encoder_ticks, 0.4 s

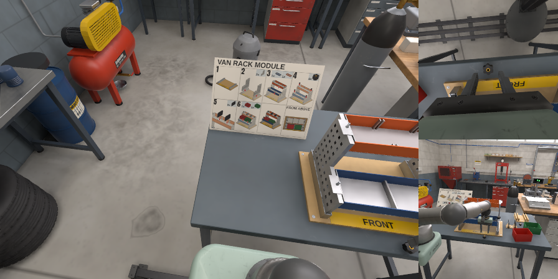R joints 123 70 85 117 -74 76 -10, 219 -413 56, 0 0 -100, -1 100 0, 46. Torso joints 587. Base. Camera 8 161 681, 62 9 -78, 14 -99 0
3448,2845,3011,3375,1205,2917,1939,46,587,0,0,2048

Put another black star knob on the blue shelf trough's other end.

3445,2848,3005,3373,1201,2914,1941,46,587,0,0,2048
